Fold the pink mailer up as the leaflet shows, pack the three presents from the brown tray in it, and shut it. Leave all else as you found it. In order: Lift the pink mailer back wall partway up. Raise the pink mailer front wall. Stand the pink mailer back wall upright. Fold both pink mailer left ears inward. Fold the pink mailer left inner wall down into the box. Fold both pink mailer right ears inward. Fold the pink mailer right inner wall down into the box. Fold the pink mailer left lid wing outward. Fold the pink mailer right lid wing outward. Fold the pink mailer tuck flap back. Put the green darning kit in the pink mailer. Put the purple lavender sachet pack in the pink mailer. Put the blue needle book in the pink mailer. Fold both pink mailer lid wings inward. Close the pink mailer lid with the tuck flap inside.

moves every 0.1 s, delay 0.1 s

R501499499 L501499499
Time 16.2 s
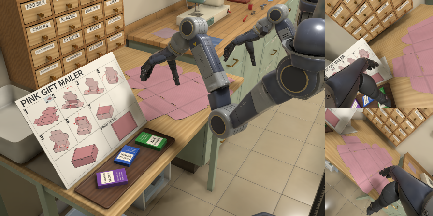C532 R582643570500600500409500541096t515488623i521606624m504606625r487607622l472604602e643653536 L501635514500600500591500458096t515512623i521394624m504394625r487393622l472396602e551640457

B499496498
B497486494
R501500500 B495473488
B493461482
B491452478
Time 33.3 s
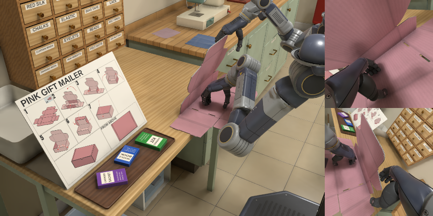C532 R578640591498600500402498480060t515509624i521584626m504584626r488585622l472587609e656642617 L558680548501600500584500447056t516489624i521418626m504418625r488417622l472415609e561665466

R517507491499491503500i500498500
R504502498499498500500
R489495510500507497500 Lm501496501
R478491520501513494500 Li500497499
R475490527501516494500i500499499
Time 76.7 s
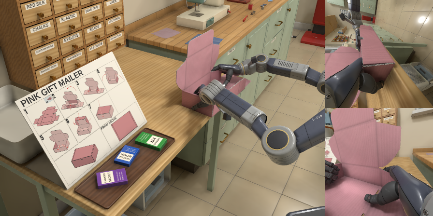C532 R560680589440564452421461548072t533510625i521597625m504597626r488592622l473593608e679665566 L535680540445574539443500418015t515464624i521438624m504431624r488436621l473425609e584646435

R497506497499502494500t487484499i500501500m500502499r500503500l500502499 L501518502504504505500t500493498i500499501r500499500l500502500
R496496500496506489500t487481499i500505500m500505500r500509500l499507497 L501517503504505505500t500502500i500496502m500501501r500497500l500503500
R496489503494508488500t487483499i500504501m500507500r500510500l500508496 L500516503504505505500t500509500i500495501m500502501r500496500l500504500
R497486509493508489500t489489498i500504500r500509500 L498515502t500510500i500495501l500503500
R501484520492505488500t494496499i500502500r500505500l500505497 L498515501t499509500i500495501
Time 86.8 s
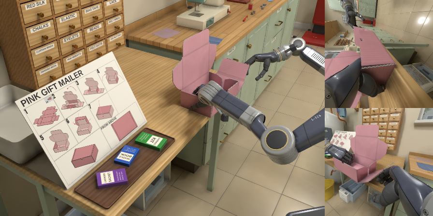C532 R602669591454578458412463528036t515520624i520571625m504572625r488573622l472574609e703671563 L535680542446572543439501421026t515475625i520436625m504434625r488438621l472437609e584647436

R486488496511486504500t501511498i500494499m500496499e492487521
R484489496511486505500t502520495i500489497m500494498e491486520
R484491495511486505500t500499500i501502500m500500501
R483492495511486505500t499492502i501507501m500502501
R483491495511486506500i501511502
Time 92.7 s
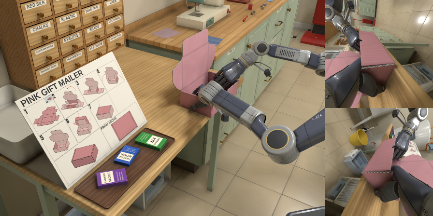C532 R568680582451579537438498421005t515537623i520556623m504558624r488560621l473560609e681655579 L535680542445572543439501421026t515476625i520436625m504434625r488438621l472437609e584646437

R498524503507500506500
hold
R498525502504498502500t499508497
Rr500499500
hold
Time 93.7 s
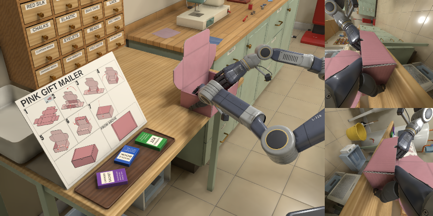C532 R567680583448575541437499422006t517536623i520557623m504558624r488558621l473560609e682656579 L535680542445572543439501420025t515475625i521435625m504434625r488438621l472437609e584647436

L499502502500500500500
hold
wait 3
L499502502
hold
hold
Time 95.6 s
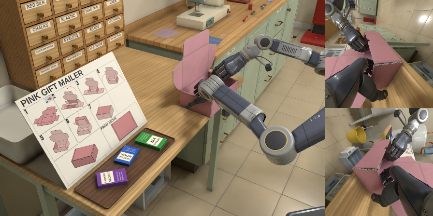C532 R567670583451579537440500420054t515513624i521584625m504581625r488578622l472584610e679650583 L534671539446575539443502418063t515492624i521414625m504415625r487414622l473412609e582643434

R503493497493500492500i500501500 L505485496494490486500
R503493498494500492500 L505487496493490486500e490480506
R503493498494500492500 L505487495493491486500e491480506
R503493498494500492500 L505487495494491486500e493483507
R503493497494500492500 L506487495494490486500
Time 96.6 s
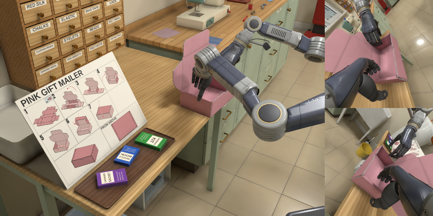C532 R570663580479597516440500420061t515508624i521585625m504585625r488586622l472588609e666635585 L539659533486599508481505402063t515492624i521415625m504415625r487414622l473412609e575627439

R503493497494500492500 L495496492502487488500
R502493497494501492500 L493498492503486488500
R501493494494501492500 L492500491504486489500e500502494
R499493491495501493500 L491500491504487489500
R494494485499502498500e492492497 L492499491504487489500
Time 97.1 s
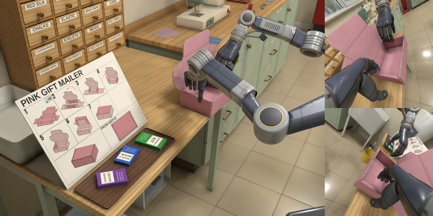C532 R571660577494600505440500420061t515508624i521585625m504585625r488586622l472588609e660629583 L535658529507599512508512401063t515492624i521415625m504415625r487414622l473412609e576628435

R489496482503504503500 L493499491504486489500
R487498481505505506500 L493500491504486489500
R487501481506504507500 L492500491504486490500
R488504484506504507500 L492500491504486490500
R488508487506504508500 L493500491504486489500
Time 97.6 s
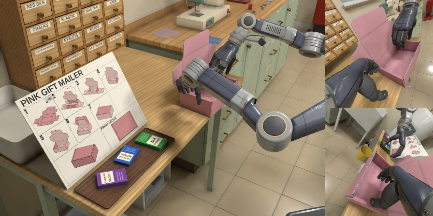C532 R564659568486598514433501425061t515508624i521585625m504585625r488586622l472588609e659631582 L531658524522594524537515408063t515492624i521415625m504415625r487414622l473412609e577632431

R489516492506503508500 L493500492504486489500
R491523497506503507500 L493499491504486489500
R491526500506503506500 L493500491504487489500
R492527501506502506500 L492500491504487489500e503503493
R492527502506502506500 L492500492504486489500e502502493
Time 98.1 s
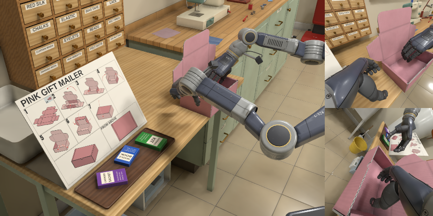C532 R557672567475593526429501429061t515508624i521585625m504585625r488586622l472588609e661639579 L527658520534586539563510423063t515492624i521415625m504415625r487414622l473412609e579635426

R493526502505503506500 L491500494504486489500
R495521501503502504500 L486500499504487490500
R499515500e501504498 L479501506503488491500
R501511500501500501500 L473501518502493495500
R502514501 L470501527
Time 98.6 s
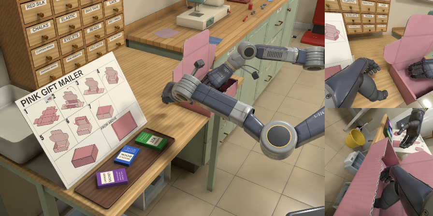C532 R554680567469590532427499431061t515508624i519584625m504585625r488586622l472588609e663644578 L516658522538576552579502439063t515492624i521415625m504415625r487414622l473412609e578634432

R501515502i502502501 L478501523500499500500
Ri502503501 L490501511
Ri503504501
Ri503505501
Rt501500501
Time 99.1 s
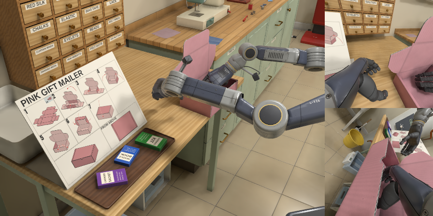C532 R554680567467589531427497431061t515508624i519582625m504585625r488586622l472588609e663644577 L511658528538576553580502440063t515492624i521415625m504414625r487414622l473412609e576629442

R502514502i504506501 L506501509
L515502522500501500500
Ri505507501 L521503525e502505501
L523503519500501500500
Rt501500500i505508500 L521502506500503500500
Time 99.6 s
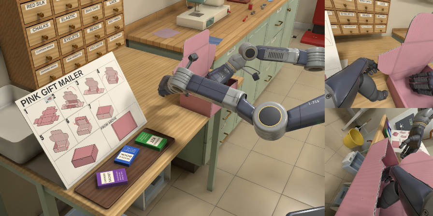C532 R554680567467589531427497431060t515509625i520583625m504585625r488586622l472588609e663644577 L519659537538576552579502439063t515492624i521415625m504414625r487414622l473412609e577631442

Ri505508500 L519501493500506500500
Ri505508500 L519500489500509500500
L522500494500512500500
R502515501i505509500 L523500503500512500500
L522499511500512500500i502507501
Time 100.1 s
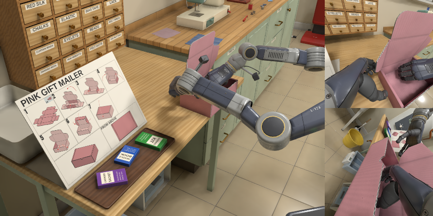C532 R554680567467589531427497431061t515508625i521583625m504585625r488586622l472588609e664644577 L530659534545577546568503427065t515492624i519410625m504414625r487414622l473412609e578635437

Ri505510500 L517499512500509500500i502507501
Li502508501
Rt500499500i505510501 L495499494500502499500i502503500
Ri505510501 L481497479
L486493469i502499500e497494484
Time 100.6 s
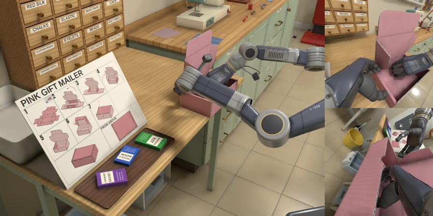C532 R554680567467589531427497432061t515509625i521584626m504585625r488586622l472588609e664644577 L530658532549576542562502422061t515492624i521419626m504414625r487414622l473412609e577634439

L504490465i501498500
Ri504510500 L520489464i499497500
L528488466i499497500
Ri504511499 L522491476i499498500
L509497490
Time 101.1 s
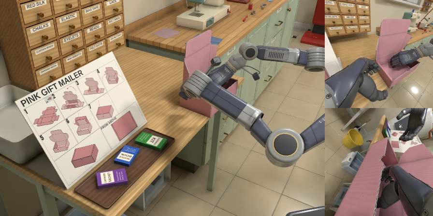C532 R554680567467589531427496431061t515508624i521585626m504585625r488586622l472588609e664645577 L539652514549577542563503422062t515492624i521415626m504414625r487414622l473412609e582639421

hold
L499501501
hold
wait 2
L498500500
Rt501500500
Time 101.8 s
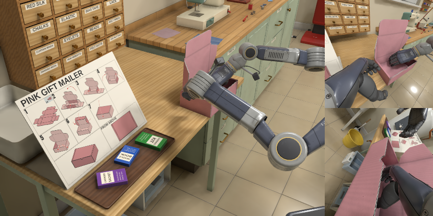C532 R554680567467589531427497431062t515508624i521585625m504585625r488586622l472588609e664645577 L540652514549576542562503422063t515492624i521415626m504414625r487414622l473412609e582639420

hold
Ri505511500
hold
R501514499 L500501501499500502500
R500510499i505512499 L503501503496502507500e497493498
R500504500 L505500505493505512500
R500500499 L506500506492505515500
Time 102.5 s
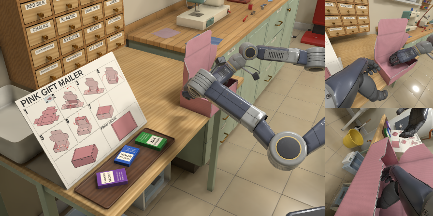C532 R554680568468589531427497431063t515508624i522587625m504585625r488586622l472588609e663644577 L540652515545581537560504420063t515492624i521415626m504414625r487414622l473412609e581637420

R500494498501500497500i503507500 L508500507492505516500
R502488498500500497500i501503500 L509499506492505516500
R504484499499499498500i498494501 L509499506492506515500
R506484499498499498500t499500500i496490501 L509499506493506515500
R507484500497499497500i497491500 L509501507493505515500e495488502
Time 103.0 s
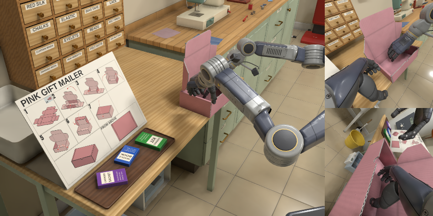C532 R554675567471591530428500431066t516508624i524593625m504585625r488586622l472588609e662641578 L543653518521596520550507413063t515492624i521415626m504414625r487414622l473412609e579632420

R507483499497498496500 L508501507492505515500
R507484499497498496500i499498500 L508501506492505515500
R507484499496498496500 L509501506492505515500
R507485498496498496500 L509501506492505516500
R507484498497499497500 L509501506492505516500
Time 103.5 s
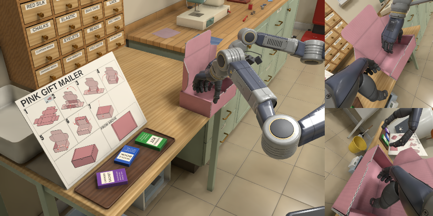C532 R558667567477595523430500428062t515508624i521586626m504585625r488586622l472588609e660636580 L546654521493600504539506408063t515492624i521415626m504414625r487414622l473412609e577626422

R507485499497499497500 L509501506492506515500
R507484499496498496500 L508501506492506515500
R509486502495498495500 L508502506493505514500
R515492514493496492500 L508502507496506509500e497493506
R522497526491495489500e498484506 L507501507499507504500
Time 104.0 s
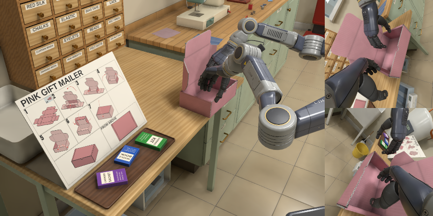C532 R562659567484598515433500426062t515508624i521586626m504585625r488586622l472588609e659631582 L549655524466594492528502404063t515492624i521415626m504414625r487414622l473412609e575621426

R524498530489497489500 L507500508500508502500
R522499528488501491500 L507501508500508502500
R516499521489507494500 L506501508499508502500
R510499514490512496500 L506501508499508502500
R507499511491515497500 L506501510500507502500
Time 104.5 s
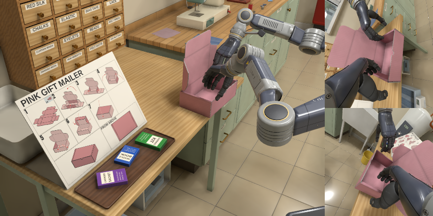C532 R573658580500600494430495428062t515508624i521586626m504585625r488586622l472588609e661628585 L552655529461592497513502401063t515492624i521415626m504414625r487414622l473412609e574621428

R506500509492516498500 L506501511500507501500
R506500508493516499500 L506501514500508501500
R506499508493516499500 L506500517500508500500
R506499509492516499500 L506501519500508499500
R506499509492516499500e515508504 L505501520500508499500
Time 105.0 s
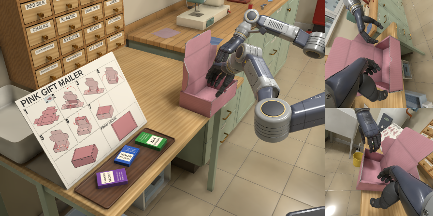C532 R576658585499598478412489454062t515508624i521586626m504585625r488586622l472588609e669634587 L554656537460592502498501400063t515492624i521415626m504414625r487414622l473412609e574622434

R506499508492515499500 L503503519500508500500
R506500507492515499500 L501506517501508500500
R506500508492516499500 L498510514501508500500
R506499508492516499500 L495512511501508501500e501504509
R506499507492516499500 L494515509501508501500
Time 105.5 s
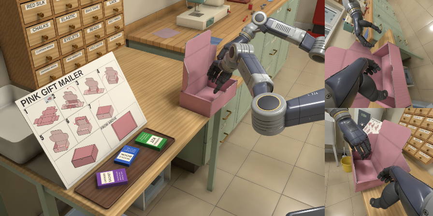C532 R578658590492593464402486485062t515508624i521586626m504585625r488586622l472588609e677640588 L554660547461592508482502402063t515492624i521415626m504414625r487414622l473412609e574623441

R506499508493515499500 L493517507501508501500
R506499508493515499500 L493517506500508502500
R506499507492516499500 L492517507500507502500
R507500507492516499500 L492517507501507502500
R506500508492515499500e512507499 L492517507501508502500
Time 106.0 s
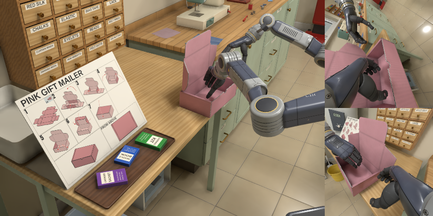C532 R581658594481587455402488517062t515508624i521586626m504585625r488586622l472588609e684646587 L550670552460590515468501405063t515492624i521415626m504414625r487414622l473412609e576629445

R506500507492515499500e512506499 L492517506501508502500
R506499507492516499500 L492517506501508502500
R505499507492516499500 L493516505500506501500
R503499509493515499500 L496514504500504501500
R495501514493514499500 L498511502
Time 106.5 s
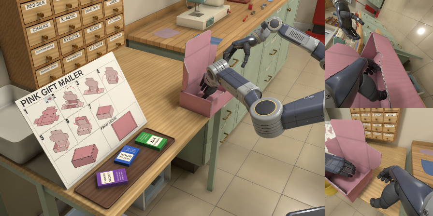C532 R583657598468580449412495547062t515508624i521586626m504585625r488586622l472588609e690650586 L545679556460589521455501411063t515492624i521415626m504414625r487414622l473412609e578633451

R485501518494513499500 L500508500501501500500
R471502522496508499500 L499511499
R464503523 L499514498i501498500
R476502514 Li501497500
R492501504 Li502496500
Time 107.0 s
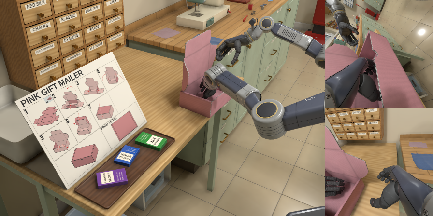C532 R571658609462576448420501560062t515508624i521586626m504585625r488586622l472588609e678643587 L546680557461589524454504411062t514493624i519417625m504414625r487414622l473412609e579635451

L498513498497500501500t502499501
Li503496501
Lt502499501i503495501
hold
R499501501 Li504494501
Lt503499500
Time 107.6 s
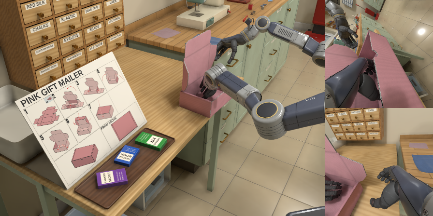C532 R570658609462577449420500560062t515508624i521586626m504585625r488586622l472588609e678643587 L545680557460588524453503412061t514492624i520416625m504414625r487414622l473412609e579635451

hold
R499500500 Li504494501
Li504494501
hold
R493501492 Li504493501
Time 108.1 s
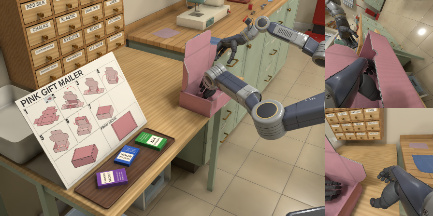C532 R570658609462577449420500560062t515508624i521586626m504585625r488586622l472588609e678643587 L545680557460588525453504412061t515491624i521416625m504414625r487414622l473412609e579635451

R484503479e494500497
R482503471
R487502471500499500500 Lt502500501
R498502476500497500500 Li503492500
R510501482500494500500
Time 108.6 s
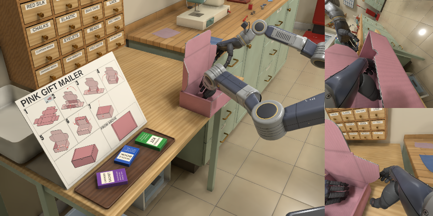C532 R564659597462577448419500559062t515508624i521586626m504585625r488586622l472588609e676645585 L545680556460588525453504412060t515491625i521416626m504414625r487414622l473412609e579635451

R515501485500491500500 Lt502501500i503492499
R512500481499489500500 Lt501500500i502494499
R505500477499488500500i500495500 Lt501493499i500500499m500502500
R496500475500488500500i501493500 Lt501485499i500505500m500504500
R493500480500491500500i502493500 Lt501486499i500504500
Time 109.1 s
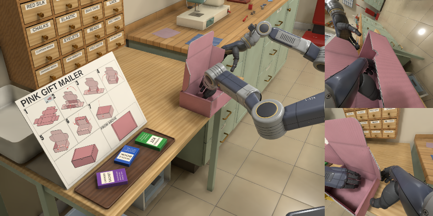C532 R570659587471577443410500544064t515508624i519589625m504585625r488586622l472588609e678647584 L545680557460588524453503412060t514491624i520417625m504415625r487414622l473412609e579635451

Lt502493500m500501500
R505498506i503496500e503496505 Lt502501500i501500501m500499500
R516496524i502499500e510494509 L498513498t502504500i502499501m500498500
R528492522 Lt502505500
R538488502i500502500 Lt502506501i502498501
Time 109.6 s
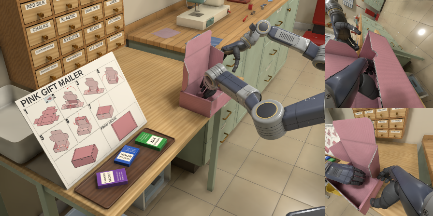C532 R574658590475577441408500539060t515508624i522582625m504585625r488586622l472588609e681646586 L546681557460588525453504412050t513483624i519419625m504417625r487414622l473412609e579635452

R538483485502501500500i499503500 Lt502506501m500499500
R530479477506503501500
R514477476510504502500 Lt502506500
R497478480513506502500 Li502497500
R487478484515507503500
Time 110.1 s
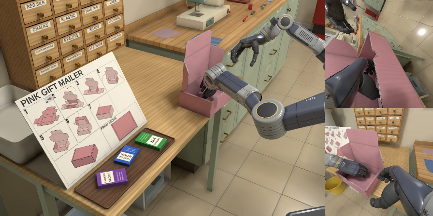C532 R588647582469582452410492544062t515508624i521585625m504585625r488586622l472588609e691651586 L546680557460588525453504412054t513486624i519419625m504416625r487414622l473412609e579635452

R484478485515507503500e488486507
R484479485515508503500e485484507
R484479484515508504500
R484479484516507504500 Li502497501
R484480485516507504500
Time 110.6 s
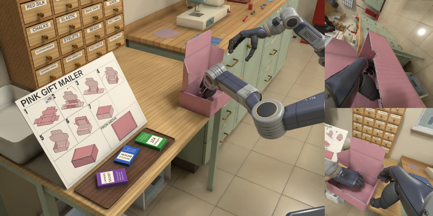C532 R580635574459589483419472552062t515508624i521585625m504585625r488586622l472588609e682643588 L546681557460588524453503412055t513487624i519418624m504416625r487414622l473412609e579635452

R484480485515508504500
R484480485515508504500
R484480485516508503500
R484481486516508503500e471477495
R484481485515507504500
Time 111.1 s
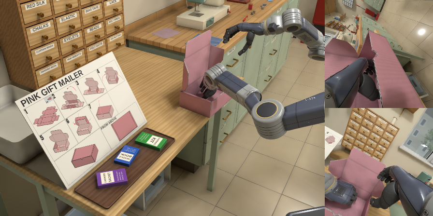C532 R571624567452586517429451551062t515508624i521585625m504585625r488586622l472588609e666632586 L546681557460588524453503412055t513487624i519418624m504416625r487414622l473412609e579635452

R484481485515507504500
R488486490511506503500
R495494496505503501500
hold
R500501501
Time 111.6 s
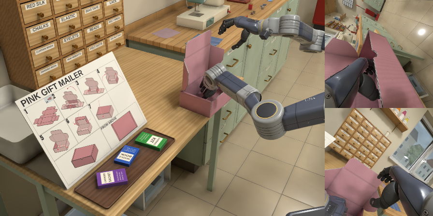C532 R565616563451579537437438547062t515508624i521585625m504585625r488586622l472588609e657626582 L546681557460588525453503412055t513487624i520418624m504416625r487414622l473412609e579635452

Ri500501500m500501500l500501500
R489501508501500501500t500491500i500510500m500509500r500509500l501506498
R472500521503500504500t500486500i500514500m500514500r500513500l500510497e500498501
R462501529504500506500r500512500l500509497e499497500
R460500531504499506500l499506498e496498497
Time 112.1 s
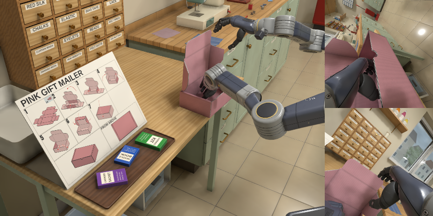C532 R557616569448576539439435546083t514498625i521596625m504595626r488596622l473595607e657625582 L546681557460588525453503412055t513487624i520418624m504416625r487414622l473412609e579635452

R468507524504499505500l500503499e497501497
R480517515503500504500
R492524506
R501526500
R508521494501500501500
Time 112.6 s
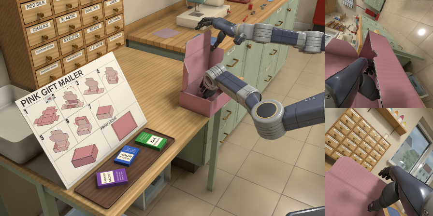C532 R545624578443570543444429542090t515494624i521599625m504599625r487599622l473598606e657630581 L546681557460588525453503412055t513487624i520418624m504416625r487414622l473412609e579635452

R513513490501500502500
R511511492502500503500
R503515498503500504500e507510500
R498519501504500505500e506511499
R496523503504500506500e506514497
